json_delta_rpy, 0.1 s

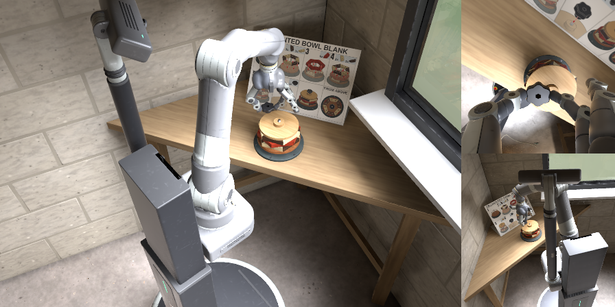R 478 231 181, 0 1 -100, 86 -51 -1, 42, tips 0 -34 175, 30 98 175, 0 32 177, -30 98 175. Base. Camera -348 -732 1355, 37 55 -75, 79 -61 -6

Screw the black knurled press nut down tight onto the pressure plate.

{"arm": {"position": {"x": 6.0, "y": -13.4, "z": -4.2}, "rotation": {"roll": 0.4, "pitch": 0.0, "yaw": 2.5}, "grip": 0.18, "middle": {"middle_x": 0.0, "middle_y": 0.0, "middle_z": 1.0}, "ring": {"ring_x": 0.0, "ring_y": -1.0, "ring_z": -0.1}}}
